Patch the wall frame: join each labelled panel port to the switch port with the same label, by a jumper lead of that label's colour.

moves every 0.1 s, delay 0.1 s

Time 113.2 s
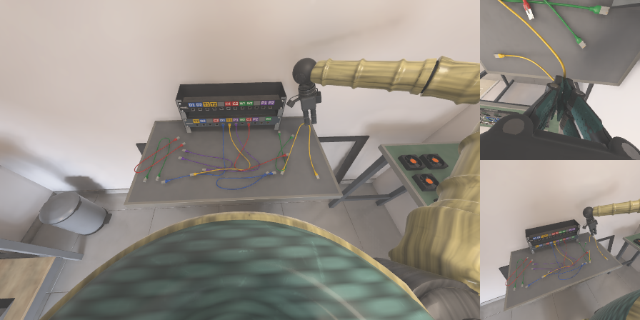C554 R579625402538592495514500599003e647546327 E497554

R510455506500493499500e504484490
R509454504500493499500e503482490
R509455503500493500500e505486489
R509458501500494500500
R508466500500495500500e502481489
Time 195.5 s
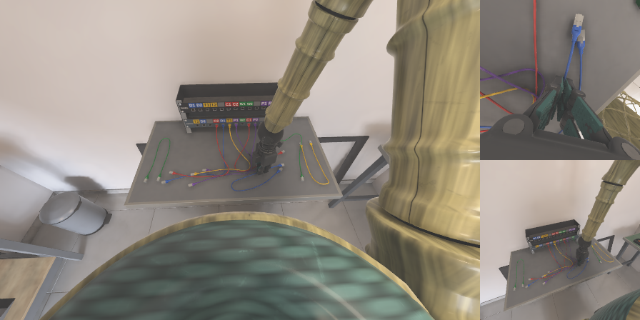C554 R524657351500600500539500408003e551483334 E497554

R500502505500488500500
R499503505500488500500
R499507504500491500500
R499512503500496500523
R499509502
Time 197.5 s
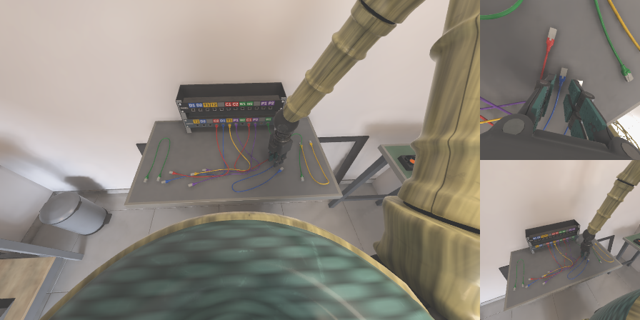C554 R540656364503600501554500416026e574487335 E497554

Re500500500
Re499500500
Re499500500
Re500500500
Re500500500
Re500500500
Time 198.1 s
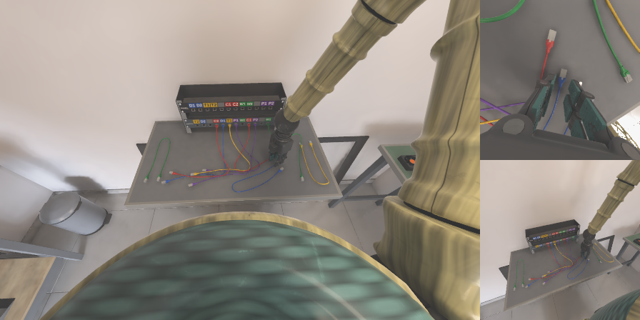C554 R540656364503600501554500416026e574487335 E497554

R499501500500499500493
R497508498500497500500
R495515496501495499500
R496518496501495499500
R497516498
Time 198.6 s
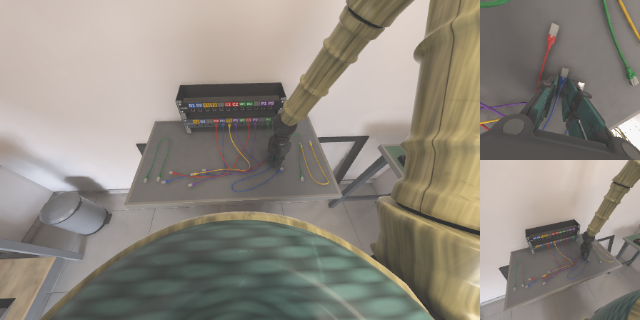C554 R539661363503600502558500419019e568488337 E497554

R499509499500499500500
hold
hold
R500502500500500500481
hold
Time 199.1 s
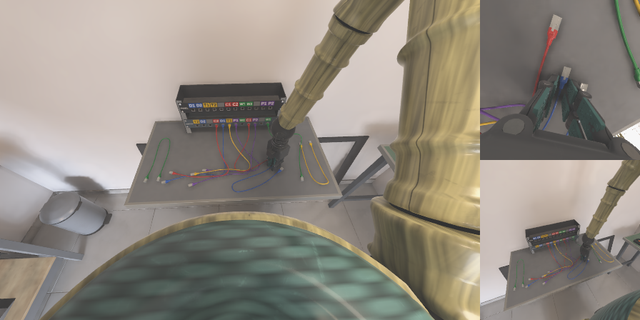C554 R539664363503600502559500419016e564490340 E497554

hold
R500502501
hold
hold
R499490501500499500500e512494494
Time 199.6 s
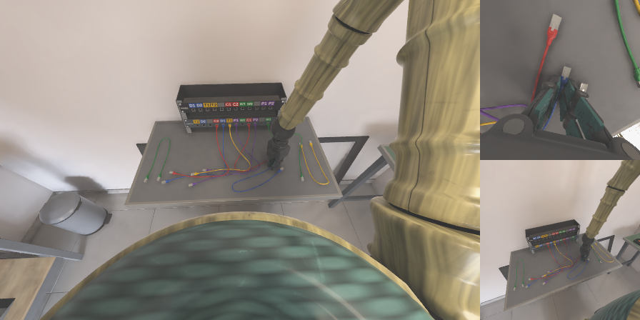C554 R539664363503600502559500419011e563490340 E497554

R497476500500497500500e523486485
R492460498501496499500e530477475
R485449495501495499500e531473468
R477443493500494499500e527471465
R471442493500493499500e522474466
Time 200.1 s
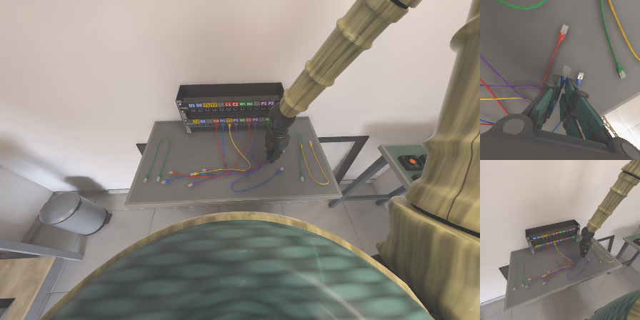C554 R533642361504600504565500424011e576478326 E497554

R468442492500492500500e519476467
R468441491500493500500e517479468
R468441491500493500500e515482470
R467441492500493500500e513485472
R467441492500493499500e511486474
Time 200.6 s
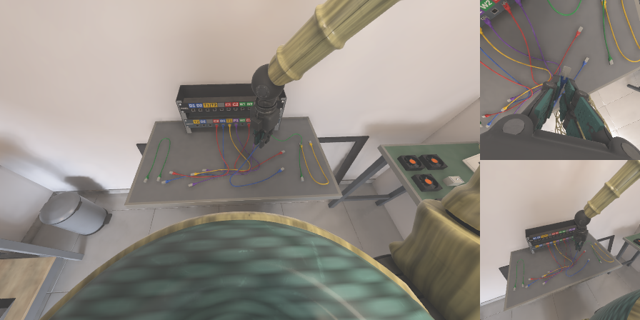C554 R516611357504600506575500434011e584466309 E497554

R468441492500493499500e508488476
R468441492500493500500e506489477
R467442492500492500500e502490480
R463444495501491499500e495491487
R458453500501490499500e486494496
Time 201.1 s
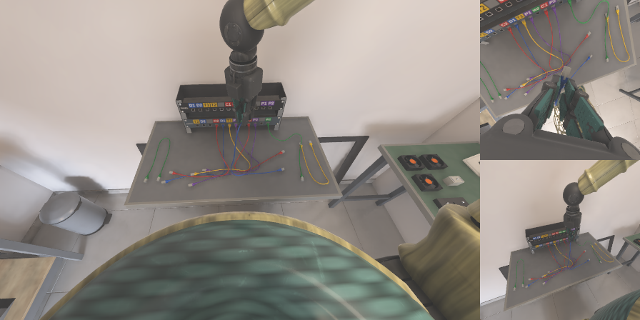C554 R500582353505600507583500444011e586461298 E497554

R453482510501489499500e471501515
R451513521501488500500e459509532
R457538528501490500500e456516541
R466551529501492500500e459521542
R473556527501492500500e460525541
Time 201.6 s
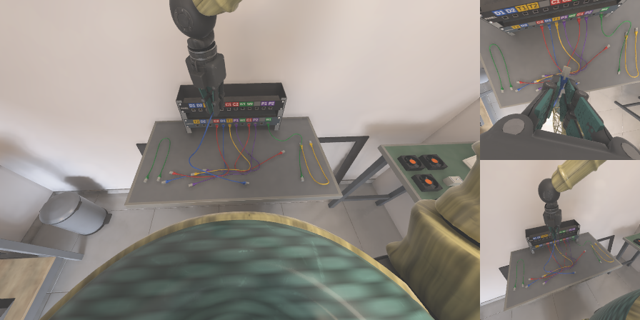C554 R478584361505599510592499460011e570463307 E497554

R475557526502492501500e461527539
R474558527502493501500e461529537
R474558528502493500500e461533536
R474558527502493500500e462536535
R474558527502493500500
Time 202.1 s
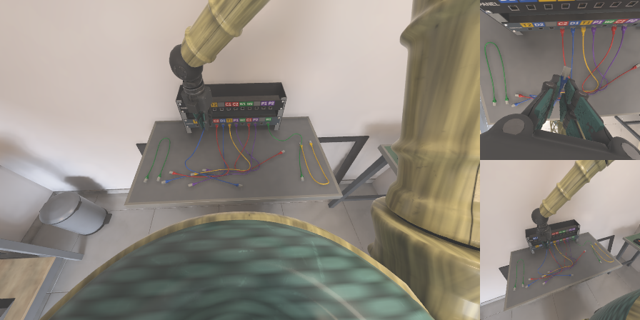C554 R464614375504599512596499473011e549478328 E497554

R474557527501493501500
R475555526501493501500e468542529
R482548527502493500500e477539525
R489537526502494500500e485533520
R495525523502496501500e493525514
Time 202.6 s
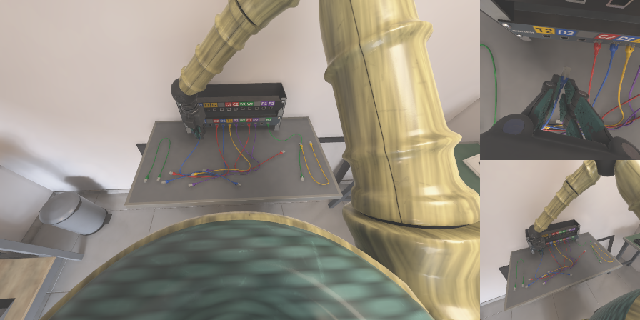C554 R451643390502599514599499487011e530503346 E497554

R498516518501497501500
R499509514501498500500
R500504510
R499501507
R500500505
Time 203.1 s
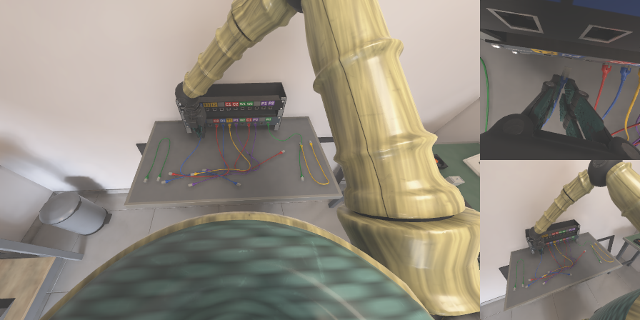C554 R450647397502599516599500490011e529508349 E497554

R500501503
R500501502
R500500501
hold
hold
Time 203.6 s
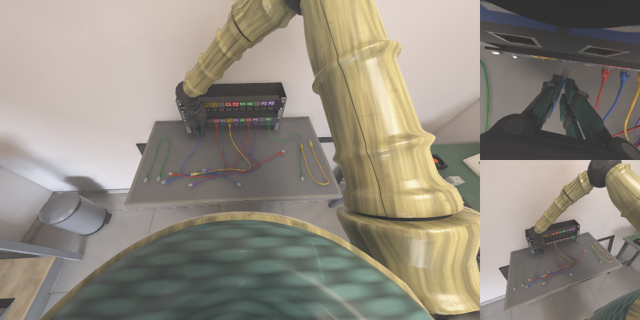C554 R450648399502599516599500490011e529509350 E497554

hold
hold
hold
hold
hold
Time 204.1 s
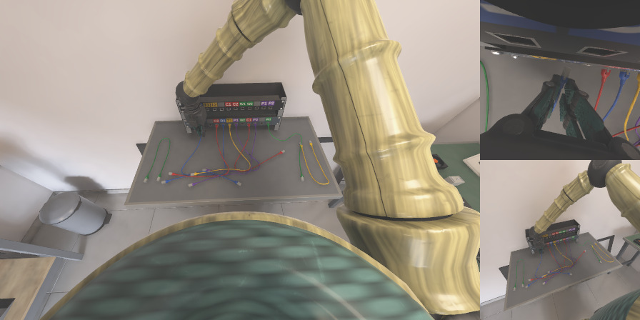C554 R450648399502599516599500490011e529509350 E497554

hold
hold
hold
R500500500
R500500502
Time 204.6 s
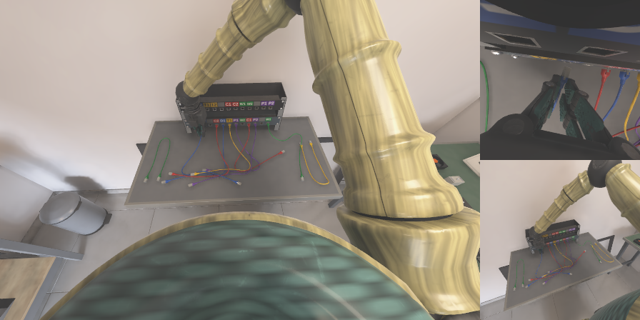C554 R450648399502599516599500490011e529509350 E497554

R501500503500499501500
R501500503
R500500502500500500500
R499500502
R499500503
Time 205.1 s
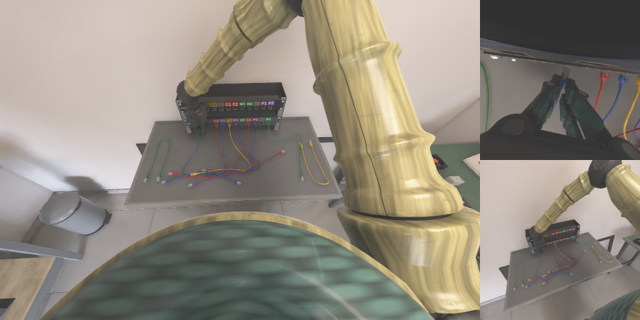C554 R450648400501599516600501490011e530510350 E497554

R500500503
R500500500
hold
hold
hold
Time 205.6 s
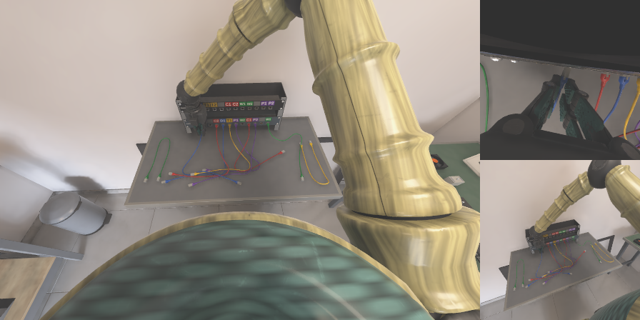C554 R450648401501599516600501490011e530510350 E497554

hold
hold
hold
hold
R500501500
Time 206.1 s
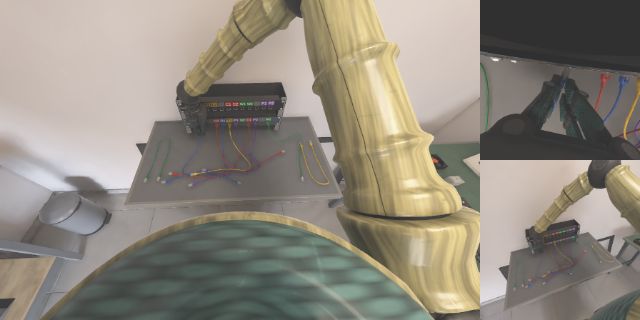C554 R450648401501599516600501490011e530510350 E497554

R500502500
R499503500
R498503500
R498503500
R499502501499499500500
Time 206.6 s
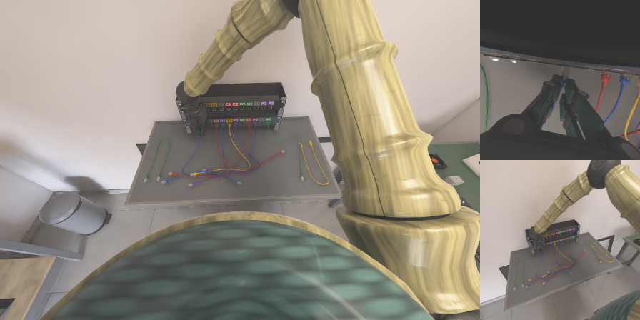C554 R450648401501599516599500490011e529510350 E497554

R501500502496496501500
R503499503493493501500
R504498504495490501500
R505498503499490500500
R502498502501494500500
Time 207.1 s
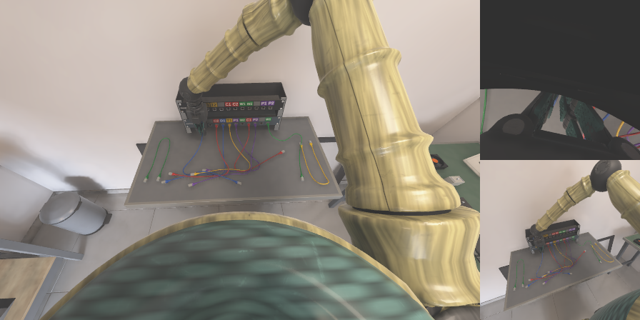C554 R451648401499600510600501503011e536514354 E497554

hold
R500498502
hold
R500498502502499500500
R501497504504498500500
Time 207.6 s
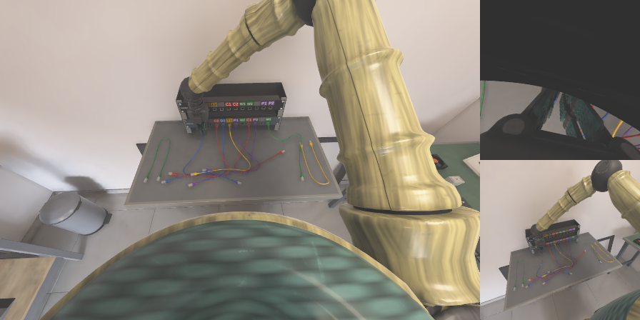C554 R452648401499599510600501505011e537514354 E497554

R501497506505498500500
R501497507506499501500
R500499508507499501500
R500500508507500500500e491492494
R500499510507501500500
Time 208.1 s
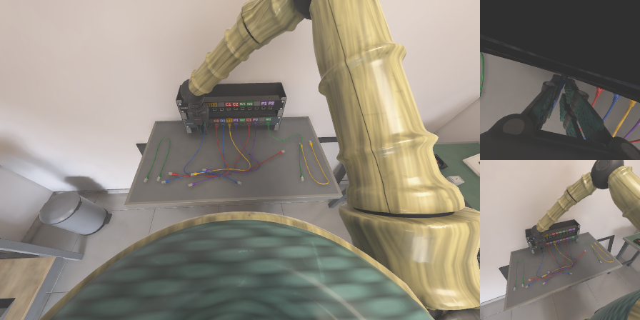C554 R452648403498598517600501508011e534511352 E497554

R500499511
R500499511
R500499510
R500500507
R500499502
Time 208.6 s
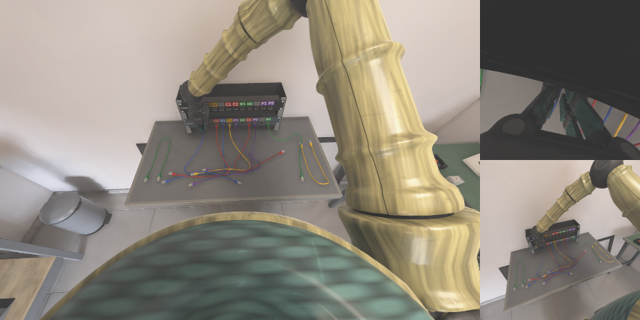C554 R452648405498598521600500507011e532510351 E497554

R501499498
hold
R501499498
hold
hold
R500499499500500500500
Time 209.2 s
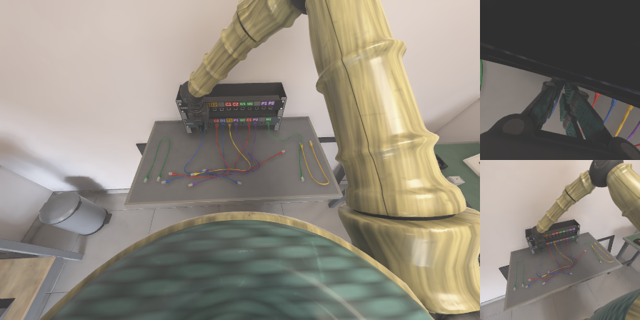C554 R452648404498598522600501507011e532509350 E497554

hold
hold
hold
R500500500
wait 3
R500500499500500500510
R500500499500500500508
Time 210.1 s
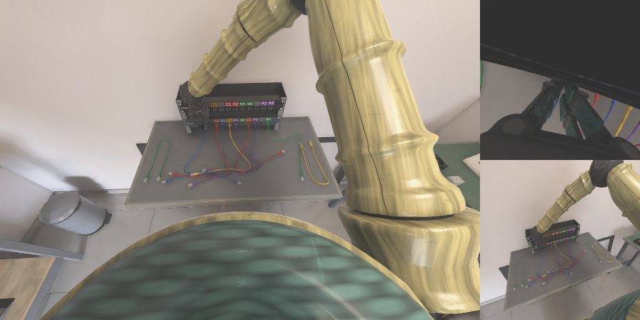C554 R452648404498598522600501508011e532509350 E497554

hold
R500499500
R500497499
R500487492
R500479483500498500507
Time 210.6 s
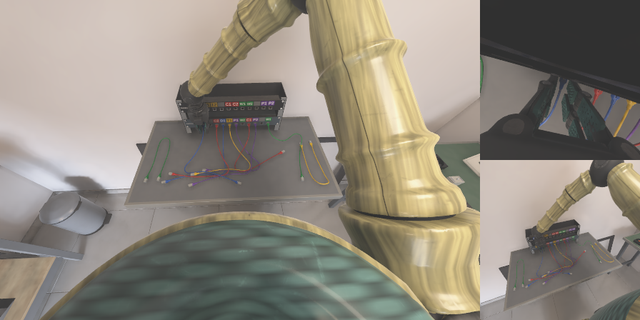C554 R452647403498598522600501507020e532509350 E497554

R497479470500491500500e508479489
R491487462499482500500e510487493
R483496466498471499500e514503504
R478502475498462498500e519519515
R476504479497459498500e519527520
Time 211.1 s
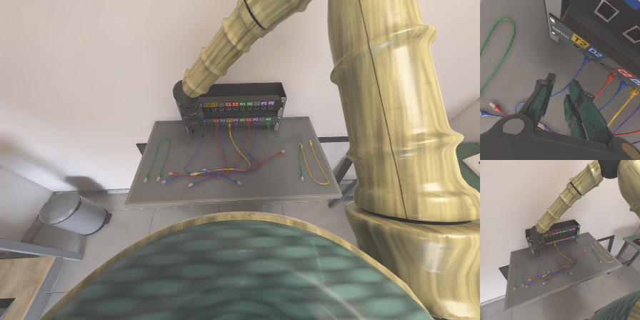C554 R447640388492598519592500540026e536501347 E497554

R476505479497458498500e514530519
R475504478498458499500e511532518
R474503478499458498500e506533517
R475503479499458498500
R476504479499458498500
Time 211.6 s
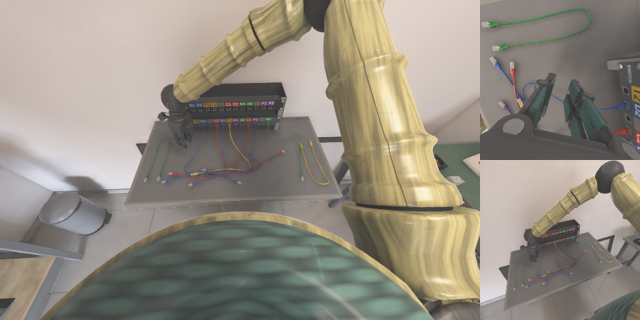C554 R434642376486599506537500593027e543517356 E497554

R476504478499457497500e490528510
R476504478500457497500e486528509
R476504478501458498500e483525507
R476504479501458498500e480521504
R476503479501458498500e477519502
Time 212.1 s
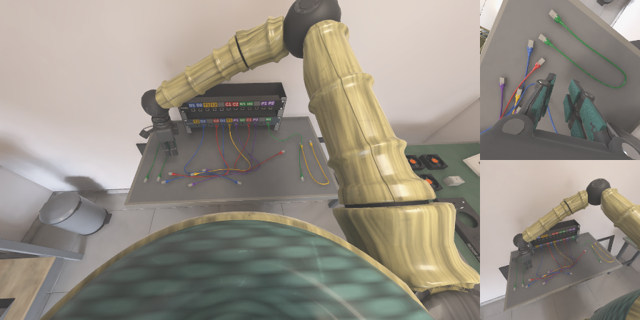C554 R420644363491599495453500588026e534533361 E497554

R476503478502458498500e475518501
R476503479503458498500e473515499
R477505479502459498500e474515498
R481510484502463499500e479517499
R487515488502469500500e482515499
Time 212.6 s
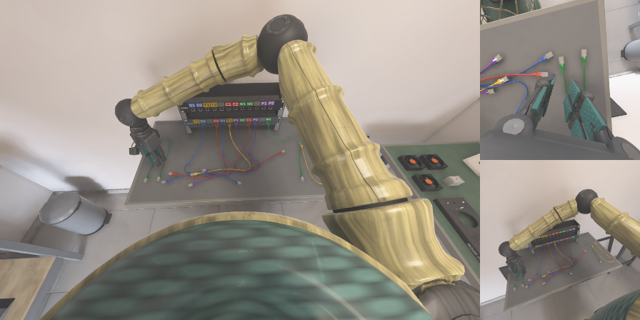C554 R409646353498600494407501537026e523541361 E497554

R493518494502477500500e489514500
R497517496501484500500
R499514498501489500500
R499511500500493500500
R500508500500495500500
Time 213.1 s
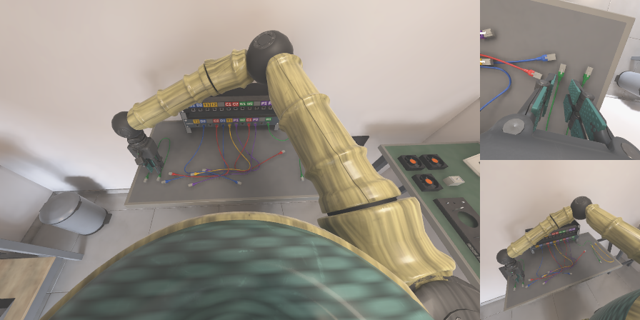C554 R406655350500600496400500502026e516548361 E497554

R500505500500497500500
R500503500500498500500
R500502500
hold
hold
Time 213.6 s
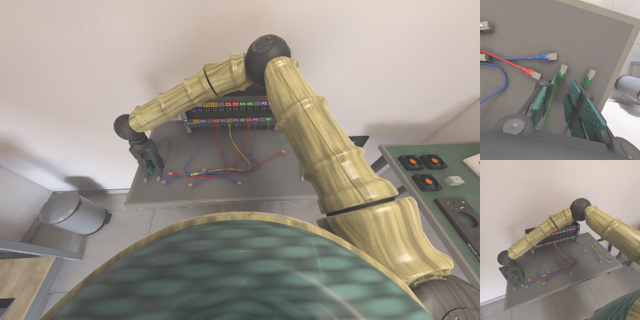C554 R406656350501600496400501499026e516550361 E497554

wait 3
R501500500
hold
hold
R500501499501500500493
R501507499
R502515500e500511502
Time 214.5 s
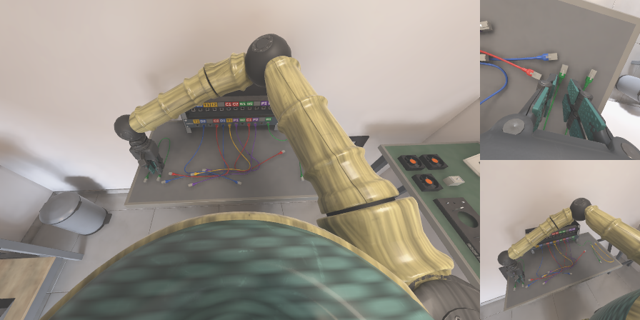C554 R406657350500600497400500499020e516549361 E497554

R502518500
R502516500500501501500
R501509499
hold
R500502499499500500481
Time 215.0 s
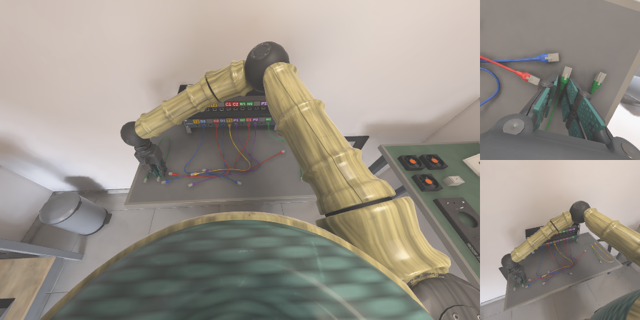C554 R407664350500600497400500500019e516553362 E497554

hold
hold
R499502499500500500500
hold
hold
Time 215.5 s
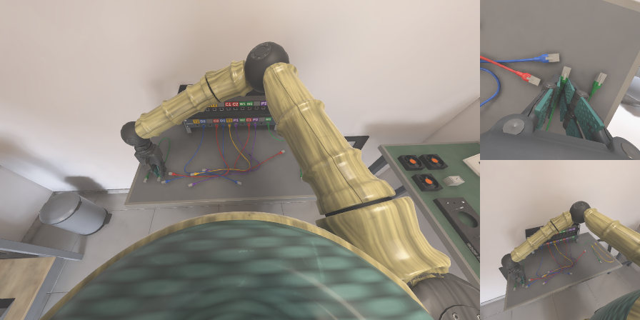C554 R407664350500600497400500500011e516554362 E497554

R499490499500504500500
R500476498499509500500e505485499
R501458496499513500500e510474498
R503446492499515500500e513465496
R504438489499516500500e514460494
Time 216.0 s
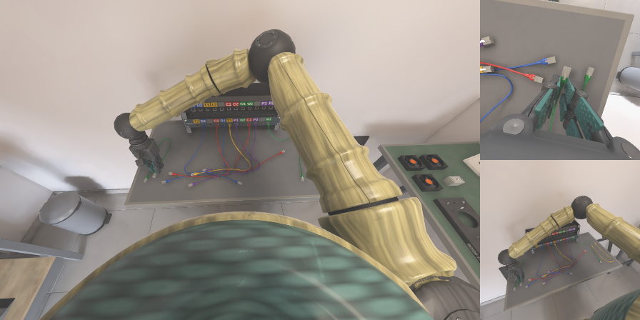C554 R408648348499600496401500517011e519543360 E497554

R504436485499516500500e514459492
R505434486498515500500e516459491
R506433488498515500500e517459489
R506432491498516500500e517461488
R506432494499516500500e517463487
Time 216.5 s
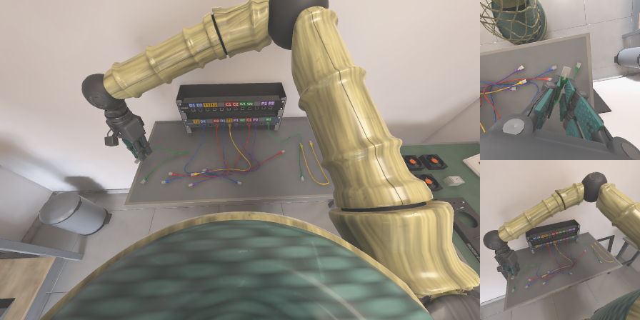C554 R411616342497600495409500542011e526525357 E497554

R506432497499515500500e517464486
R506433500499515501500e517465485
R506433501498515501500e516467484
R507433502498516500500e515468482
R506433501499516500500e513468481
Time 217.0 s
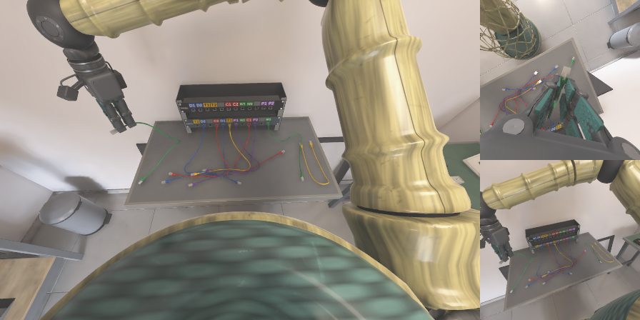C554 R414576342494600494427500569011e537502347 E497554

R506432501499515501500e512469480
R506433501499515501500e510470479
R506433501499515500500e508472478
R507434502500515500500e507472477
R509434502500516501500e509473477
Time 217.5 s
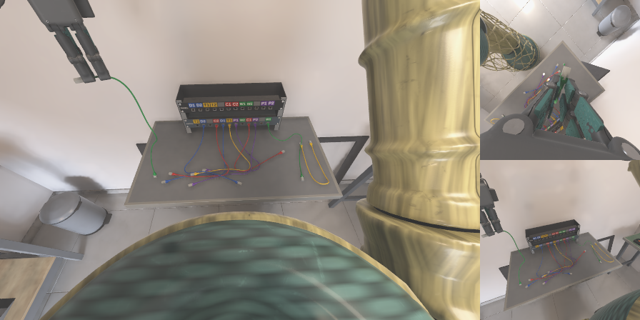C554 R418540343491600495450500586011e543486335 E497554

R519438501499518501500e517474476
R531444502499520501500e527475476
R546460503500521501500e543479479
R559478502500521501500e556485481
R565497502499519501500e564492484
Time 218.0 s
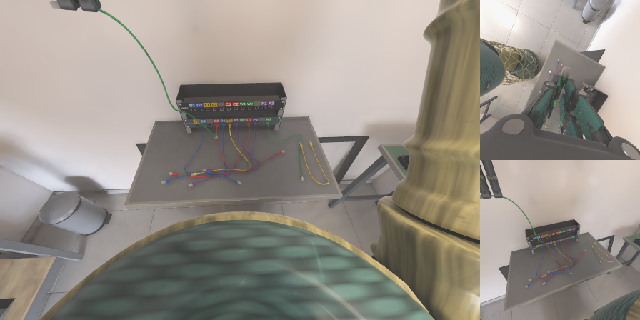C554 R437515345488599499485499599011e563474324 E497554

R566509502499517501500e565498485
R565515502499516500500e564502485
R565516502500515500500e563506483
R564516502500515500500e561508480
R565517502500515500500e560511478
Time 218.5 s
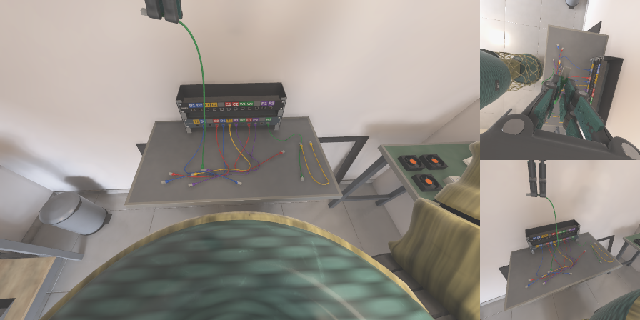C554 R472522346486599502515500599011e598476315 E497554

R565516502500515500500e558513476
R564517502500515500500e557516475
R563520503500516500500e554518475
R560525506500517500500e550521476
R552535511500519500500e541521481
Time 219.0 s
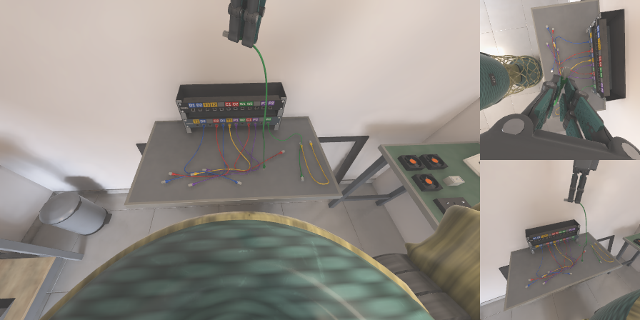C554 R503531348485599507540500591011e623483305 E497554

R540546516500520500500e531520489
R522555521500520500500e516515500
R507560524501519500500e502509510
R495562525501517500500e490504519
R488561525501516500500e482501524
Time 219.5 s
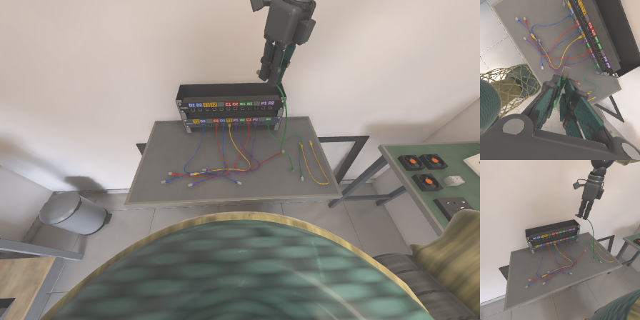C554 R518562359487598512572501569011e635493304 E497554

R485561525502515501500e476501528
R485561525502515501500e473501530
R485561525502515501500e470502532
R485561525501515500500e466504534
R485561526501515500500e463506535
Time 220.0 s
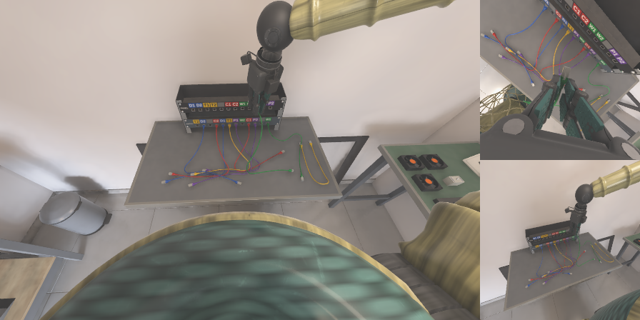C554 R511595372491598517589500546011e620494320 E497554

R486562526502516501500e461509536
R486562525502516501500e460512536
R486561525502515500500e458516537
R485560526502515500500e457521537
R485559526502515500500e458523535
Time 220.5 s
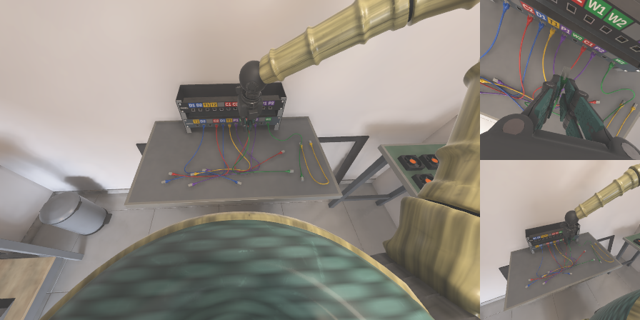C554 R504625384496598520598500521011e603500336 E497554

R489550526502516500500e462522529
R492538526502517501500e468519522
R495525523502515501500e477515516
R497516519501511500500
R498507515501507500500
